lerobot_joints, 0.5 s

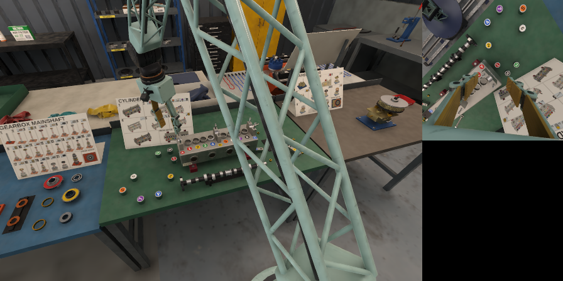R joints -17 35 102 -9 43 72, 776 186 1072, 3 -10 -99, 75 66 -4, 84. Torso joints 186. Base. Head -16 43. Camera 59 188 1621, 70 -20 -68, -27 -96 0
{"j1.pos": -16.7, "j2.pos": 35.2, "j3.pos": 101.5, "j4.pos": -8.9, "j5.pos": 43.4, "j6.pos": 71.6, "grip.pos": 48, "t1.pos": 186.3, "forward.pos": 0.0, "left.pos": 0.0, "turn_left.pos": 0.0, "pan.pos": -16.0, "tilt.pos": 43.1}

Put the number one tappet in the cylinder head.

{"j1.pos": -18.8, "j2.pos": 41.3, "j3.pos": 103.0, "j4.pos": -13.7, "j5.pos": 35.6, "j6.pos": 97.2, "grip.pos": 21, "t1.pos": 186.3, "forward.pos": 0.0, "left.pos": 0.1, "turn_left.pos": 0.0, "pan.pos": -16.0, "tilt.pos": 43.1}
